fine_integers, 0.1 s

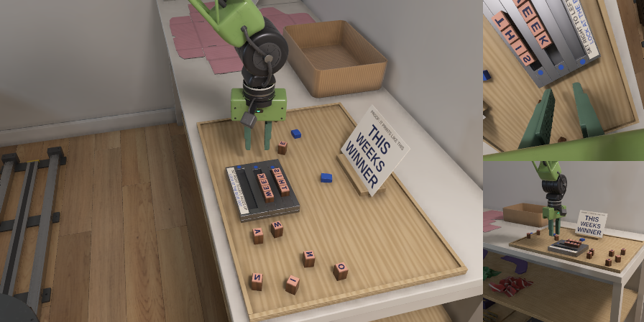R 883 62 61, 0 0 -100, -98 19 0, 30. Camera 725 -653 651, 13 75 -65, 98 -17 -1
88314,6187,6136,19995,-24202,24,2998

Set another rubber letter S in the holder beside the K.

88887,12891,6236,17011,-26383,20,2998
